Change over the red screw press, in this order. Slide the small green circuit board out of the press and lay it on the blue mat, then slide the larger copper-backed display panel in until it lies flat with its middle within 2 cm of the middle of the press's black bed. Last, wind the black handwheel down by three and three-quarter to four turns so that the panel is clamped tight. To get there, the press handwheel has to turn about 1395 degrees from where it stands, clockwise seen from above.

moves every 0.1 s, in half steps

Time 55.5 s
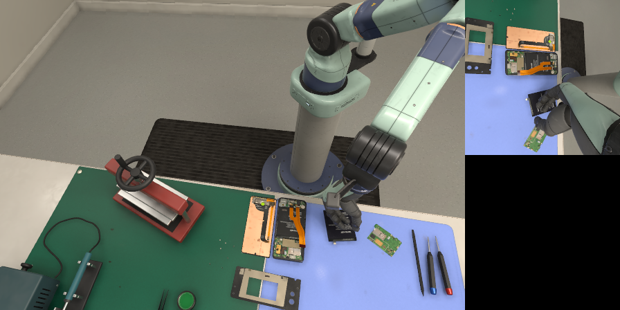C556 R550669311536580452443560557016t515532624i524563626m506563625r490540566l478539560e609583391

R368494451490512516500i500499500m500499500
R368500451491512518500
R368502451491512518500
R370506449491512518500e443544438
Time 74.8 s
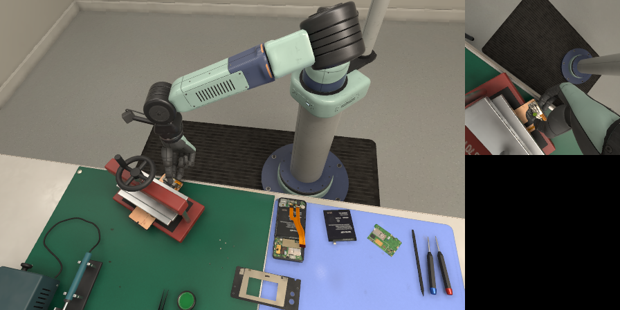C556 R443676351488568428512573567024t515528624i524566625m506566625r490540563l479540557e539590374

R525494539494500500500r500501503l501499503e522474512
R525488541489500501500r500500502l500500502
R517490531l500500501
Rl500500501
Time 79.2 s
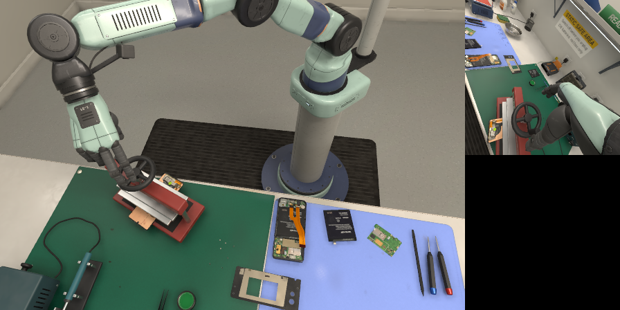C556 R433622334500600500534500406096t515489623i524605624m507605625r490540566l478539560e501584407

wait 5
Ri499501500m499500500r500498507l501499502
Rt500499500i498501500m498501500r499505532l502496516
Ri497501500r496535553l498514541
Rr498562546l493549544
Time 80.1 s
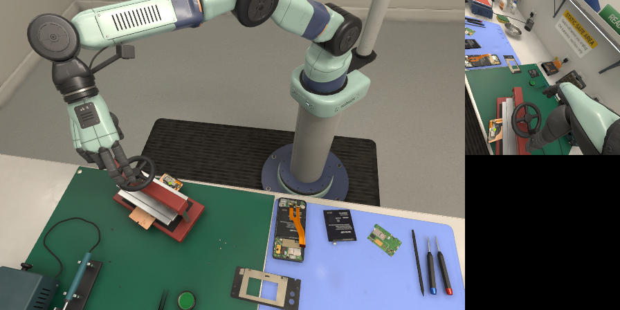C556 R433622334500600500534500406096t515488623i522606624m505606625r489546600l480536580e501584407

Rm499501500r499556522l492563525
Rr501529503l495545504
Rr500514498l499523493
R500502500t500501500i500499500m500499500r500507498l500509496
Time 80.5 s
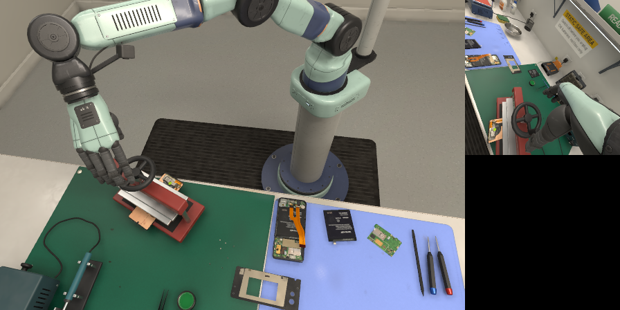C556 R433622334500600500534500406096t515488623i521606624m504607625r488601623l472599605e501584407

R500518500500494500500t500504501i500497501
R502542500500488502500t500501501i500498501m500498500r500500499l500503499
R502564500500480502500t500499500i500501500m500499500r499500500l500502499e495518488
R502572500500478502500i500501500r500500501
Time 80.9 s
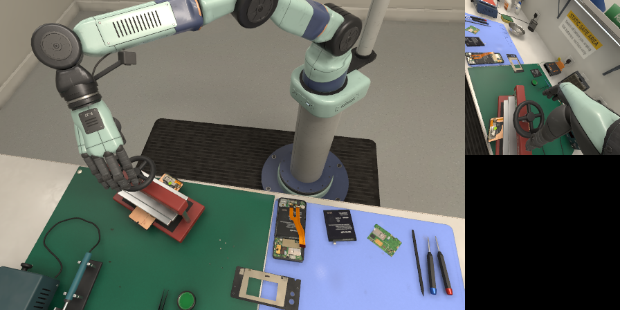C556 R433627334500600500539500408096t515489624i521604625m504605625r488605621l472603603e500585406

R500568500500480500500
R500558500t500502501i500498501m500498500r500497500l500499501
R500542500t500504501i500493501m500495500r500491500l500497502
R500526500t500505501i500494501m500495500r500496500
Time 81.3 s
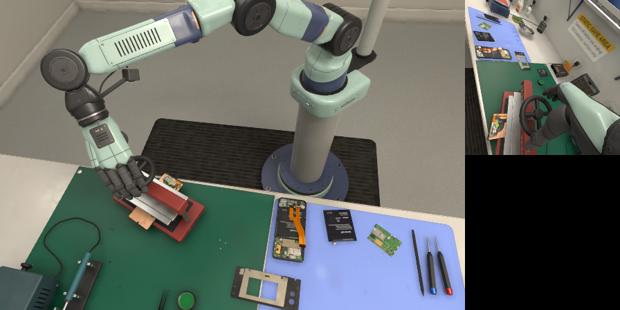C556 R433637334500600500547500412096t515490624i521601626m504603625r487602622l472603603e499588405

R500514500500502500500t500506501i500498500m500495500r500496500l500497501
R498506501500504500500i500505498m500495500r500497500l500497502
R498504501502524500500t501506502i500502499m500499500r500497500l500497502
R500504500502550500500t501515503i500496501m500498500
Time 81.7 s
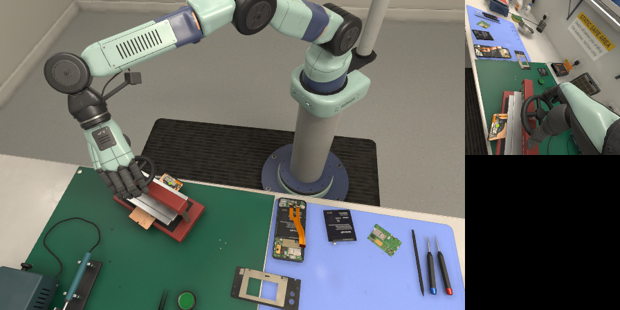C556 R433639334500600500544500410091t514493624i521600626m504598625r488597622l472598606e500586405

R500502500502586500500t501523503i500490502m500496500
R500502498500616500500t503523503i499490502m500495500e613400503
R500502498500634500500t504523502i498489502m500494500r500499500e633408488
R500502498500644502500l500501500
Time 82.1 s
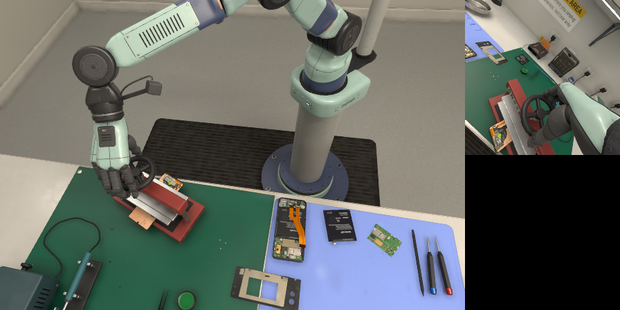C556 R433639334500600500491501400088t513494625i521598627m504596625r488597622l472596607e515572406

R500504500501644502500t505524503
R500504500501642502500
R500504500502640500500e626532393
R500504498502640500500e614570372
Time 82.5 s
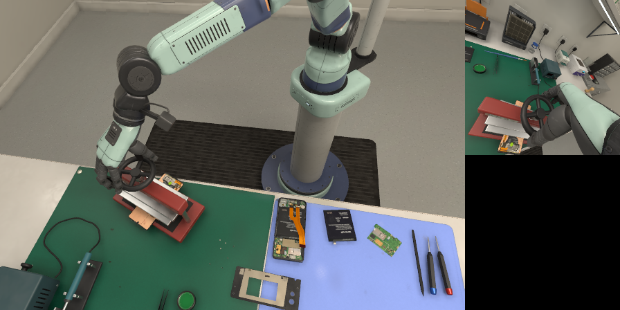C556 R433639334501600500423501436087t514495625i521598626m504596625r488596622l472596606e535568396

R499502498501642502500e594606361
R499502496503644503500
R499502496503646503500
R499502496504648501500
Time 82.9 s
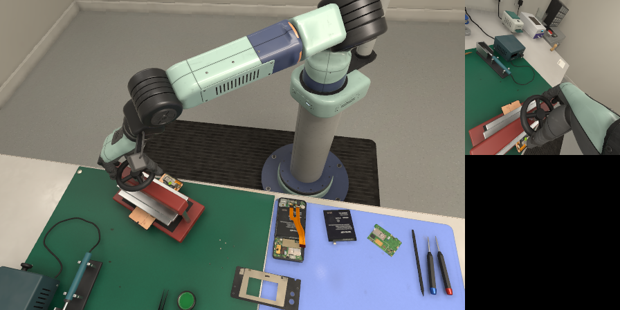C556 R433639334501600499400501509087t513494625i521597627m504595625r488596622l472596606e547585375

R499502498502642500500t506525503m500497501
R499502498502628500500
R499502498502600500500t509524503
R500504500502562499500
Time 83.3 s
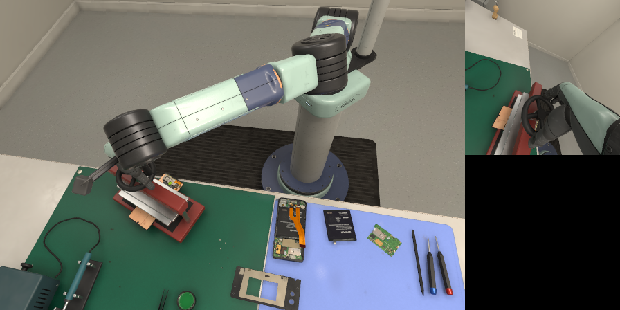C556 R433638334499600500431500572087t511494625i520598627m503596626r488596622l472596606e532603370

R500504500
Rt511524503
hold
hold
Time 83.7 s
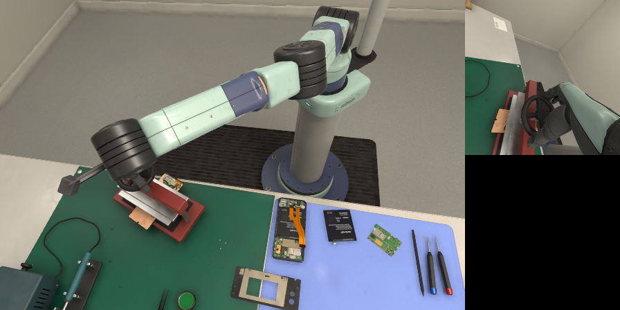C556 R433638334500600500441500581087t513494625i520598626m503596626r488596622l472596606e525606371

hold
R499502498498502500500t507519503i500492502
R497498497498498500500t503507502i500497501m500499500
R497490495498472500500t500499500i500501500m500501500r500501500l500501500
R499482496500440500500t500497499i500502499m500503500r500503500l500502499e581456487
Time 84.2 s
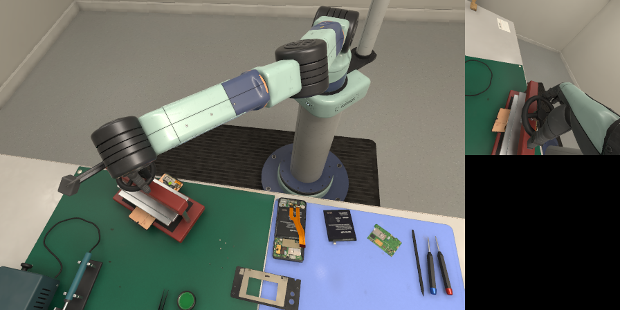C556 R432638334501600499435501576090t513493624i520599626m503598626r488596622l472597606e526605371

R501476496500402500500m500503500r500504500l500503499e618424496
R502478499500374500500e621398518
R504486501500358500500
R504494501500352502500t501499500i501505499m500505500r500505500l500503498
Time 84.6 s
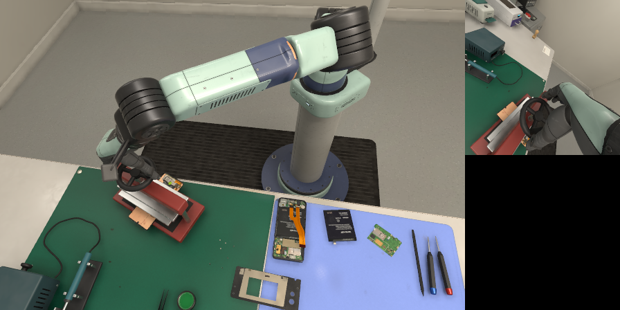C556 R433635333502600500402503519093t514490623i520596627m503600626r488600622l472600605e543591373

R503500503499354504500i501504499r500505500
R504500501499358504500t500501500
R506500500499360504500t501500500i500503499m501501500e426406624
R504496499497362503500t501499500i500505499r500501500l500502499e403438616
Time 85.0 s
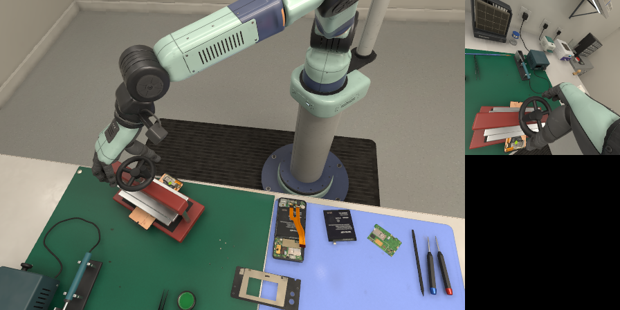C556 R433636334502600502418503443096t514490624i520598626m503604626r488605622l472602603e540571390

R502494499496358501500i501506498m501501499e385472599
R500492500496354501500t501499500e372506577
R500496500496350501500e361542552
R500500502496348501500i500502500e355578530
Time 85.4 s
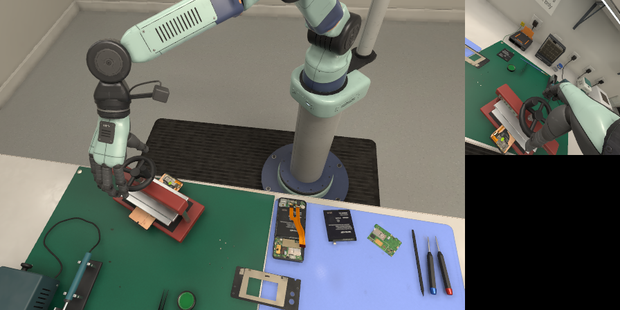C556 R434635333500600503483503401096t515489623i521604625m504605625r487606622l472603603e521570403

R497510503494358499500e359604510
R497516505497374497500t500501500i500499500m500498500
R496520507497408497500t500505501i500495501m500494500r500491500l500494504
R499518506499446498500t500506501i500496500
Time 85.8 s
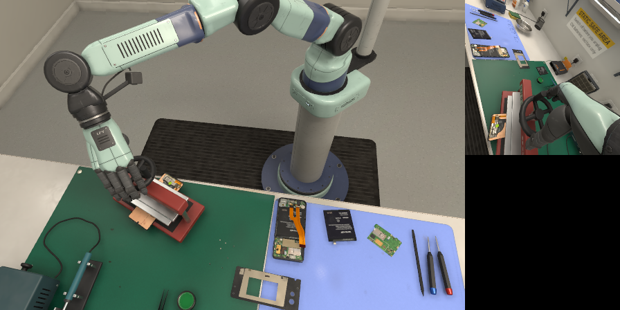C556 R433638334499600501547501412093t515492624i521599626m504601625r488600622l472600604e501586404

R499514504t500507500m500494500r500497499
R499508504500496498500t499505501i500503499m500499500r500499500
R500506502500520500500t499514503i500498501m500498501r500499500
R500504500500548500500t500523503i500492502m500496501
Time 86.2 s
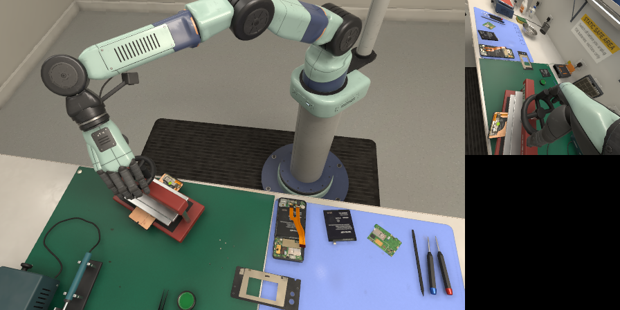C556 R433639334500600500548500412089t514496625i521600626m504599625r488597622l472597606e498589404

R500504498500584500500t501524502i499489502m500494500
R501504496500614500500i499488502m500494500
R501504496500636500500t503523502e633400494
R500504498500648500500i498490502m500496500e643420474
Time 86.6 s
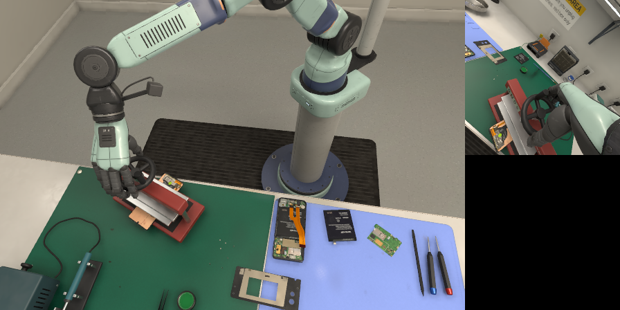C556 R433639334500600501489501401087t514495625i522598626m504596625r488597622l472597606e513574405

R500502498500650502500i498491502e644450451
R500502498500646502500t504525502e638484427
R499504498500642502500e629520402
R499504498499640504500e618558381
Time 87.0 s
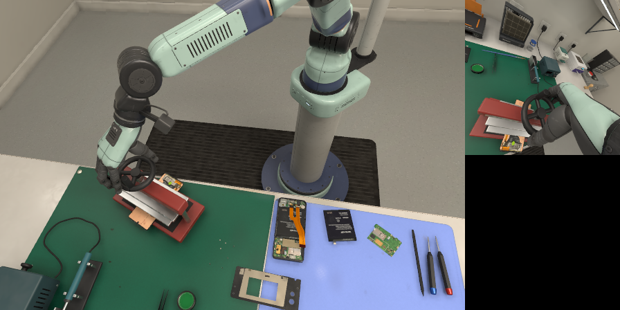C556 R433639334502600501421502439087t514496625i522600626m504597625r488597622l472597606e534569396

R497502497501640504500t505523502i498489502e598594370
R497502497501644504500e567624370
R497500495501648502500e521642384
R497500495501652502500
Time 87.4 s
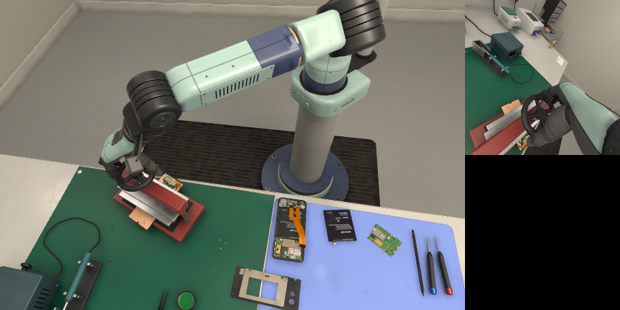C556 R433639334502600499401502513087t514495625i521598626m503596625r488597622l472597606e547585376

R497502497503650503500
R497502497503636503500t507524502
R496502499503610503500
R498502501501570502500t510523502
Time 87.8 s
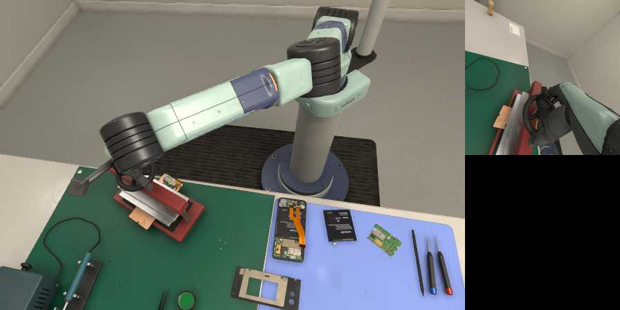C556 R433639333501600499434501575087t512497625i520599626m503598625r488597622l472597606e532603369

hold
hold
hold
hold
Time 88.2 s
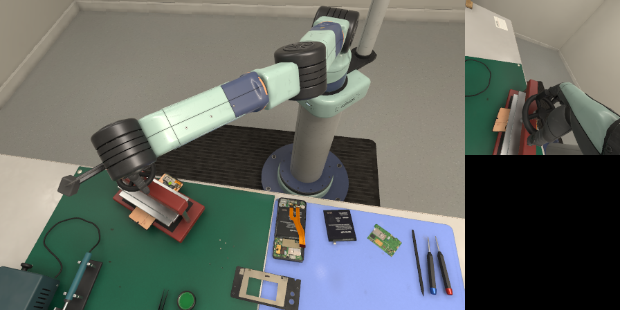C556 R433639334501600499441501581087t515497625i520599626m503598625r488597622l472597606e526606371

R498498501502502500500t506520502
R497494503504498501500t503509501i499495501m500498500
R498486501504472501500t500499500i500501500m500501500
R498478501501438502500t500498500i500503499m500503500r500503500l500502499
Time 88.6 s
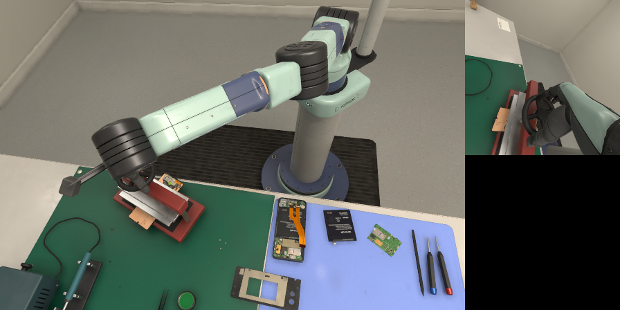C556 R433638334501600500435500576090t515494625i520600626m503599625r488597622l472597606e526606371

R500472500500400502500t499497500i500504499m500505500r500505500l500504498e625422496
R501478502500372502500i500502499r500505500
R504486501500356502500t500498500
R504494501500350502500m500501500
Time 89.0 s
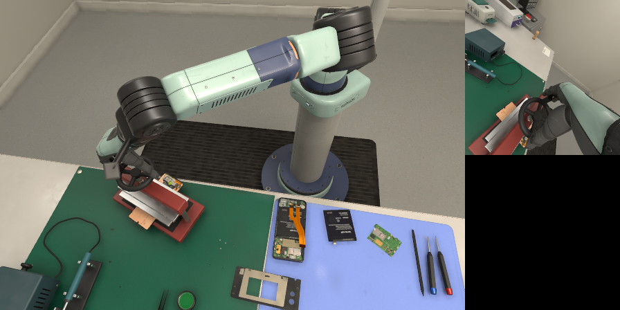C556 R432635334502600500402502517096t514491624i520602625m503603625r488602622l472601604e544591372

R504500501499350504500t500498500i501501500m500502500r500503500l500501499
R504502501499354504500t500498500i501502500m501502500r500503500l500502499e454380627
R504498501497358503500r500503500e421406629
R504494499497360503500e396440618
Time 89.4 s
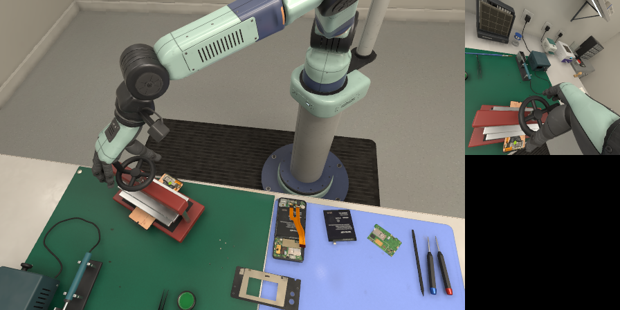C556 R433636334501600502420502441096t514489623i521604625m504605625r487606622l472603603e540571391

R502492500495356503500l500501500e378474600
R502492499496352501500
R500496500496348501500t501499500
R500500502494346499500
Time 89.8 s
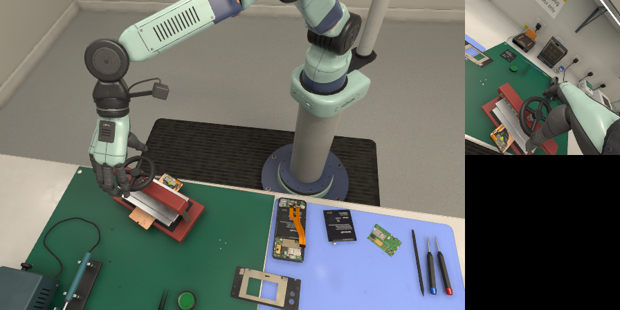C556 R434635334499600502488502401096t515489623i521604625m504605625r487606622l472602603e520570404

R497508503494354499500
R497516505495372497500t500502501i500499500m500499500l500499501
R496520507497406497500t500505501i500496500m500495500r500490500l500496502
R496520507499446498500
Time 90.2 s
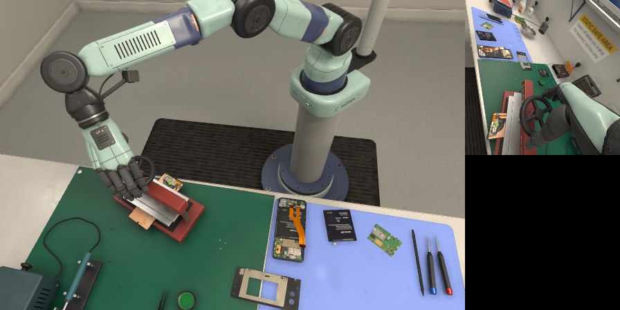C556 R433638334499600499553500415093t515492624i521599626m504602625r488600622l472600605e499588404

R499514506t500506500i500500499m500495500r500496500l500498501
R499510504500496498500t500505500i501505499m500495500r500498500
R500506502500520498500t500506501i501501500m500499500r500500499l500499501
R500504502500548500500t500514503i500494502m500497501e552430507
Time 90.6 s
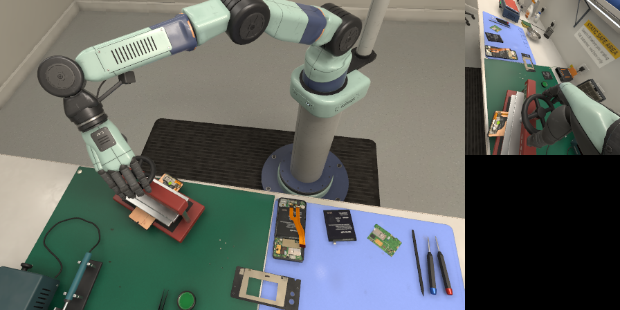C556 R433639334500600499553499415089t515496624i521602626m504599625r488597621l472598606e496592404

R502502499502584500500t501522503i499487503m500495501e590392510
R502500499502616500500t502522502m500494500e622378506
R502502499500640500500t504523502r500499501e640384500
R502502499500652502500e648408483
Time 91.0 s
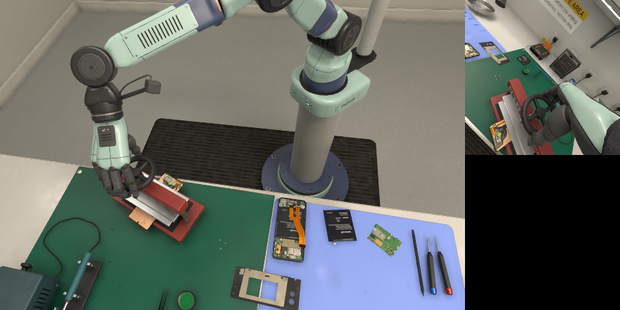C556 R433639334500600500494500400087t513496625i521599626m504597626r488597622l472596607e512575405

R500502500500652502500t505524502e648440461
R500502498500646502500e640476434
R500504498500640502500e630514409
R499502498501636502500e621550386
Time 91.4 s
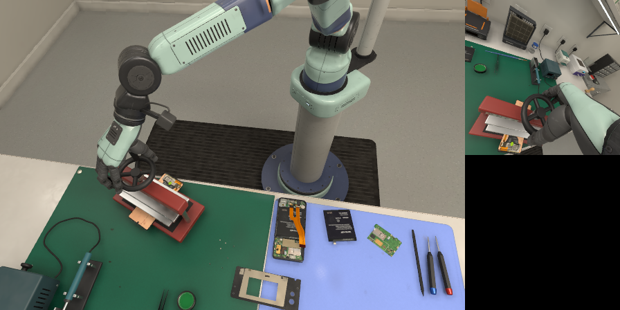C556 R433639334501600500424501436087t514496625i521600626m504597625r488596622l472596607e534568397

R499502498501636502500e605588369
R497502497501642502500
R497500495501650502500
R497500497503654503500
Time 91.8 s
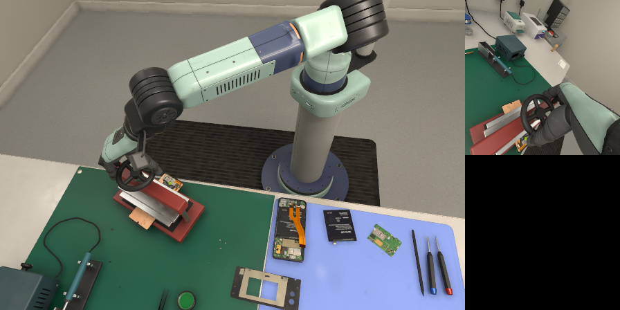C556 R433639334501600499400501508087t514495625i521599626m504596625r488596622l472596607e548583377

R497500497503654503500t505525502i498490502m500498500
R494502499504640501500
R494502499504620501500
R496502501502580500500t508525502m501497500
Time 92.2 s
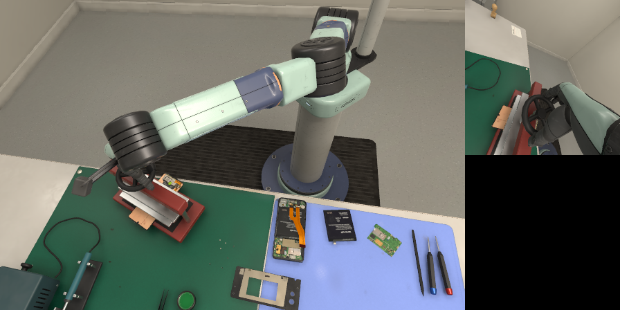C556 R433639334500600500432500573087t512496625i519599626m503597625r488596622l472596607e534603369

R497502503502544500500
Rt510524502m501496500
hold
hold
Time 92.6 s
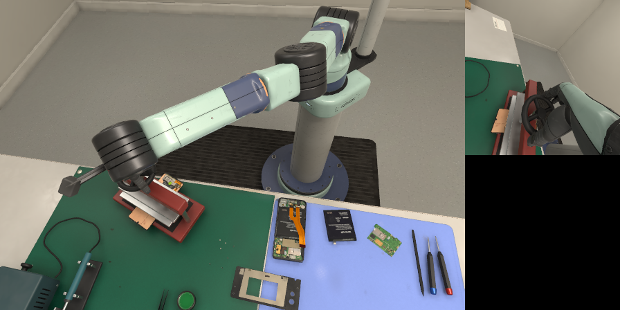C556 R433639334500600500441500581087t514496625i519599626m503597625r488596622l472596607e526606371

hold
R496498501t504512502i500495501m500498500l500501500
R496494501500496500500t499500500i500501500m500501500l500501500
R496488501498470500500t500498500i500502500m500502500r500502500l500502499
R498480501498436500500t500497500m500505500r500505500l500503499e588454487
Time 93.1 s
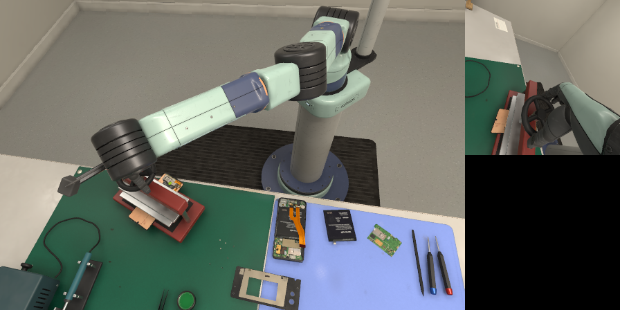C556 R433638334500600500438500579091t513493624i519600626m503598625r488597622l472596606e527605371

R502476500500398500500
R504478501500372500500
R506486501500356500500t501498500m500504500r500505500l500505497
R504494501500350502500t501498500i501502500
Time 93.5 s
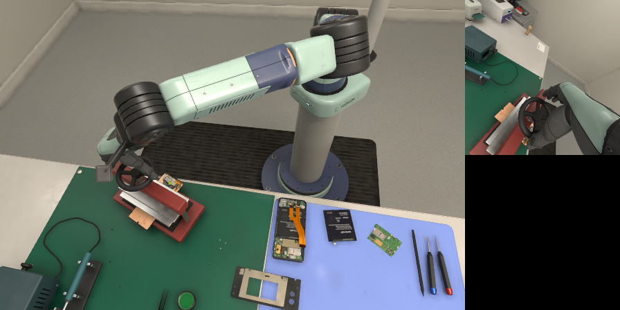C556 R432635334502600500404502528096t514491624i519601625m503603626r487602622l472600604e544591372

R504500501499350504500t501498500m501502500
R503502503499354504500i501502500l500501500e455380625
R504500499497356503500l500499501e422408625
R505496497497358503500l500500501
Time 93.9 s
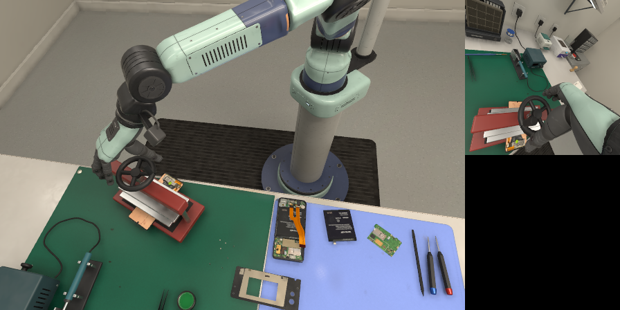C556 R433635334502600502414503448096t515489623i520603625m504605626r487605622l472603603e540571390

R502494499495356503500i501502500
R500492498496352501500
R500496500496348501500l500502499
R498500501496346499500e350588522
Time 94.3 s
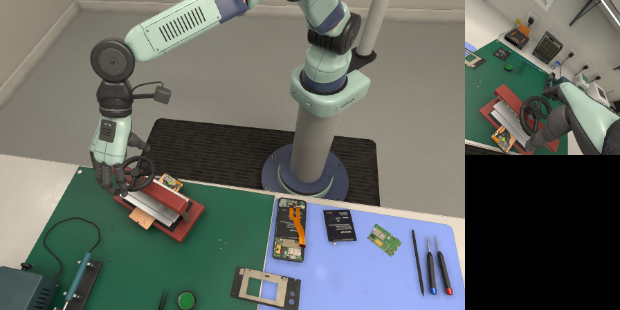C556 R434635334500600503478502402096t515489623i521603625m504605626r487605622l472602603e520570404

R497508503494356499500e355616503
R497518505497372497500t500502501i499500500l500499501e369636490
R499520506497406497500t500508501i500496500m500496500r500491500l500497502e400620487
R499520506499444498500
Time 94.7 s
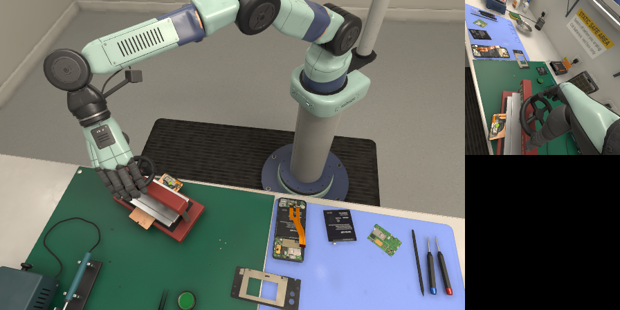C556 R433637334499600501549501413096t515491624i521601626m504604626r488603622l472602603e499588403

Rt500505501i500496500m500496500r500497499l500497501
R499508504499494498500t500500501i500501500m500496500r500498499l500496502
R500504500500520498500t500497500m500496499
R500504500500550500500t500498500i500497501m500501500r500496500l500498501
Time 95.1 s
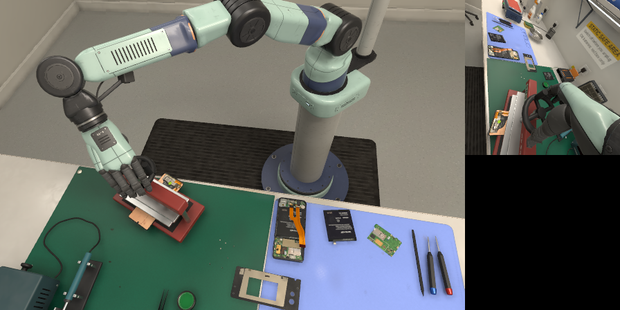C556 R433639334500600500556500417092t515494625i521602625m504600625r488597621l473596606e497592403

R502500499500586500500t500508502i500492502m500498501
R502500500500616500500t500519503i500488502m500496501
R502500500500638500500t501524503i499486502m500494500e638388499
R502502500501650502500t504523503e647412479
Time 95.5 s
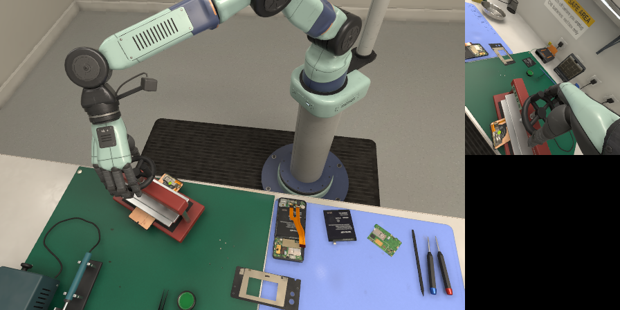C556 R433639334501600501504501400087t512496625i522598626m504598626r488595621l473596607e512575405

R500500500500652502500t505522503i498487501m500496500e649442457
R500502500500648502500e641478432
R498502500500644502500t506521502i498486501e633518405
R499500498501642502500e622556382
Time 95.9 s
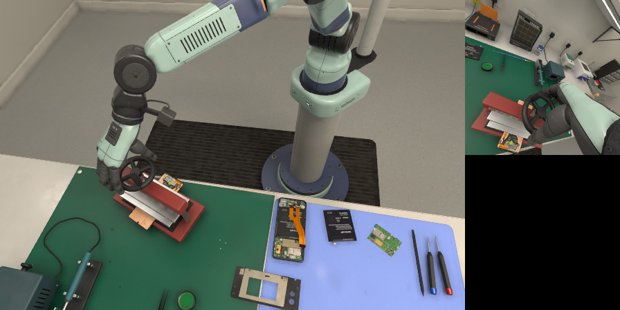C556 R433639334502600501429502430086t514497626i522599625m504598626r487594621l473596607e534569396

R497500497501642504500e603594369
R497498497503646505500e572626368
R497498497503650505500t501521502e528644381
R497496497503654505500e470648406
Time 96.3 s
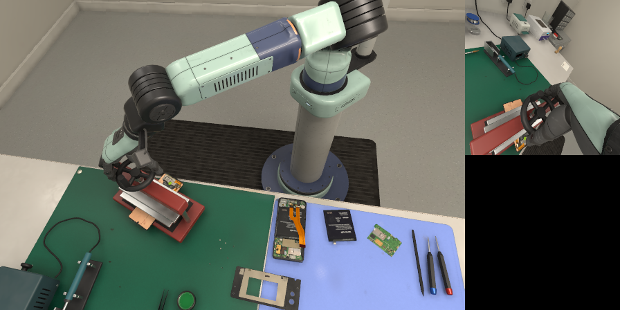C556 R433639334502600499400502502086t516495625i521597625m504596626r487594621l473595607e547585376

R497498497503652503500e416636442
R496498499503636503500e374614477
R496498501504612501500
R497498503504572501500t507523503m500499500
